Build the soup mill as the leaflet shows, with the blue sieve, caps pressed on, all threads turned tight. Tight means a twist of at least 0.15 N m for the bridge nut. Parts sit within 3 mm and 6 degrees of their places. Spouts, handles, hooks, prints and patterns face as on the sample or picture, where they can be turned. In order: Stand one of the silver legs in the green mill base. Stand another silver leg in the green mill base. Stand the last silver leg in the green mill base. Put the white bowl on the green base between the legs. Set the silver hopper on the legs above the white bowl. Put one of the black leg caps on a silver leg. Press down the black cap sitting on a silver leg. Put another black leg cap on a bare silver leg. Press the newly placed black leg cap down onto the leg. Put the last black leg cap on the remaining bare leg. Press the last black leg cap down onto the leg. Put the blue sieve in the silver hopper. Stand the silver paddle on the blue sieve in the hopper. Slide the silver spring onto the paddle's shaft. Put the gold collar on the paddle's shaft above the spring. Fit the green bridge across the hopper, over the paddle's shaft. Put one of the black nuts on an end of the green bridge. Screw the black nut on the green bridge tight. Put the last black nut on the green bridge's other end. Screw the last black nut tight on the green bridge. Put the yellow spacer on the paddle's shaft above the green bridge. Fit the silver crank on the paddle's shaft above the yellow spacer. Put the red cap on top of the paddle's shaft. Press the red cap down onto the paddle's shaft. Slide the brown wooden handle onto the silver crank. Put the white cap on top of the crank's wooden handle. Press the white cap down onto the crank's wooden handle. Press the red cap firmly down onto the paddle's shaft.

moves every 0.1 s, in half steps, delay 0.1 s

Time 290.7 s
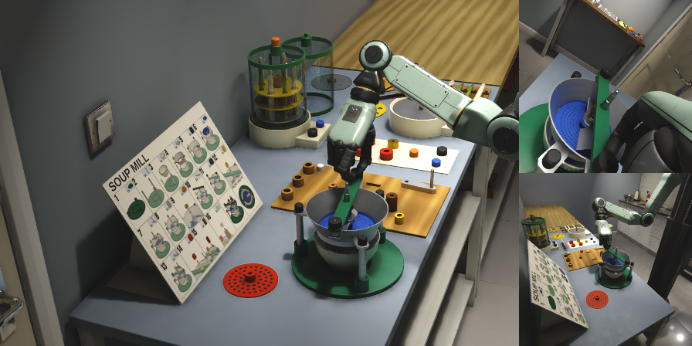C529 R541718640498600498437497422010t522535628i524576630m508552586r486548577e620683614

R503500500500572500500m500500496
R504500499500574500500m500500496r500500497
R503500500501572502500m500500496r500501497
R501500502501572502500
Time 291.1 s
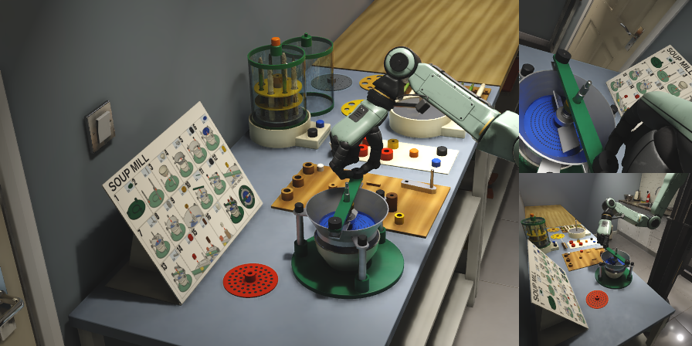C529 R542718640498600498406498466009t521536628i524576630m508552582r487548573e631688605

R501500502501570502500m500500496r500501497
R503500500503566500500
R502500499502562499500t502510496m500501497r500501497
R502500499500558500500
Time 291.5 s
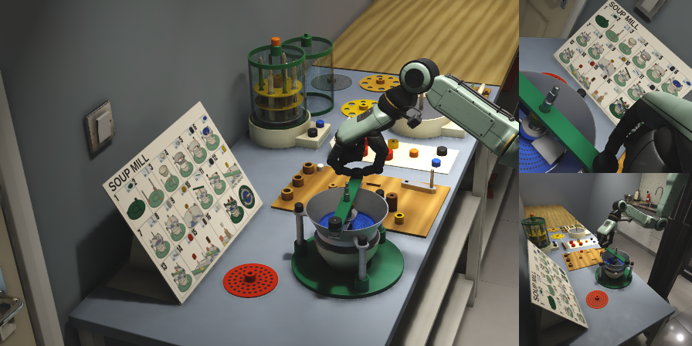C529 R542718640498600500402498518009t521536628i524576630m508552577r486550570e640691595

R502500499501556502500
R502500499503556500500m500501499r500502499
R502500499500556500500
R502500499500556500500
